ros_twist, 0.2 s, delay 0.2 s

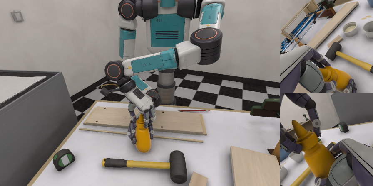R 471 -66 60, 82 38 -42, 42 -91 0, 55, tips 15 12 122, 21 81 124, 4 82 123, -13 84 120, -28 80 106. L 475 -64 149, 0 0 -100, -35 -94 0, 35, tips 16 -20 122, 22 -69 123, 4 -70 122, -13 -63 120, -28 -66 108. Camera 933 46 555, -84 -20 -50, -20 98 -5

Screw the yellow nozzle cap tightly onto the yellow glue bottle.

right_twist: {linear: {x: 0.000, y: 0.000, z: 0.000}, angular: {x: 0.00, y: 0.00, z: 0.00}}
right_gripper: {position: 0.040}
right_thumb: {thumb_x: 0.000, thumb_y: 0.000, thumb_z: 0.000}
right_index: {index_x: 0.000, index_y: 0.000, index_z: 0.000}
right_middle: {middle_x: 0.000, middle_y: 0.000, middle_z: 0.000}
right_ring: {ring_x: 0.000, ring_y: 0.000, ring_z: 0.000}
right_little: {little_x: 0.000, little_y: 0.000, little_z: 0.000}
left_twist: {linear: {x: -0.001, y: 0.001, z: -0.011}, angular: {x: 0.00, y: 0.00, z: 0.00}}
left_gripper: {position: 0.020}
left_thumb: {thumb_x: 0.000, thumb_y: 0.000, thumb_z: 0.000}
left_index: {index_x: 0.000, index_y: 0.000, index_z: 0.000}
left_middle: {middle_x: 0.000, middle_y: 0.000, middle_z: 0.000}
left_ring: {ring_x: 0.000, ring_y: 0.000, ring_z: 0.000}
left_little: {little_x: 0.000, little_y: 0.000, little_z: 0.000}
